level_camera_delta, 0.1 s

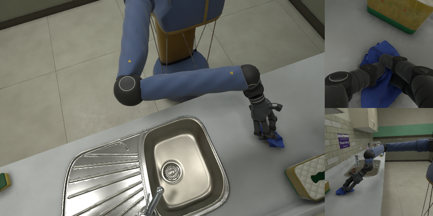R 436 874 231, 47 64 -60, -68 -17 -71, 0, tips 0 -2 175, 15 10 180, -15 27 175. Camera 1727, -6 92 38, 100 6 0

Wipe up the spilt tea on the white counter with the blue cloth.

R486499489500500500501t500526483i500470485m500496499
